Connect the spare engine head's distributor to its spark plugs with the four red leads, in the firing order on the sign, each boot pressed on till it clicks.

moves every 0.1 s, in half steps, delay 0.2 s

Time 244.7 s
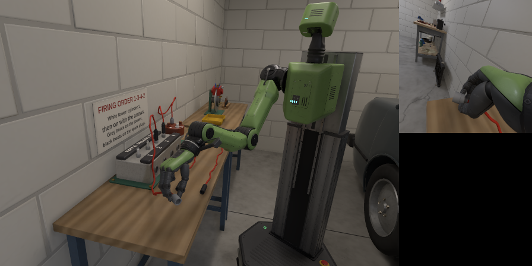C519 R481596409495594466422475442014t515532624i523565625m507556625r490543556e548584491

R481446592517498521500t503527489m498487493
R486450596517498521500
R487450597518500519500m499488494
R492454598518500519500
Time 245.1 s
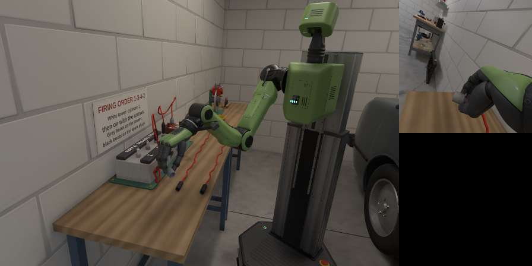C519 R476584428481595476427470438012t515533624i523565625m506555625r490543556e544588499

R494456597520502520500i499484495
R498458600521502519500
R499460601521504519500m498489495
R498460603521506519500m498488494
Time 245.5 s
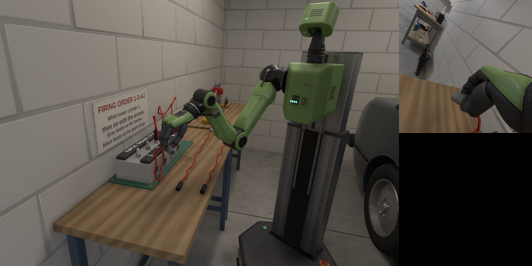C519 R474576446469594486431468435007t514537623i523563625m507554624r490543556e541589506

R498462603522506517500t504524490i497486496
R496464602522508517500
R496464602522510517500
R492464603522514517500i498485495m499487493
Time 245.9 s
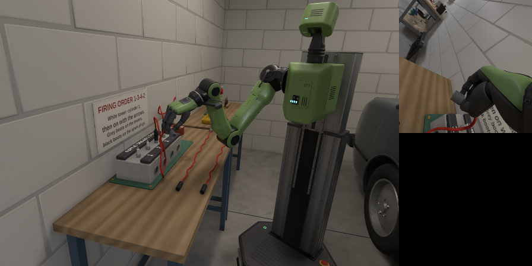C519 R474566470455589503433468433006t513537623i524562625m506554625r490543556e533590522

R491462602520516516500
R488462603519518515500t505524490
R486462601519520515500
R484464602519522515500t504521492i498487496m499488494
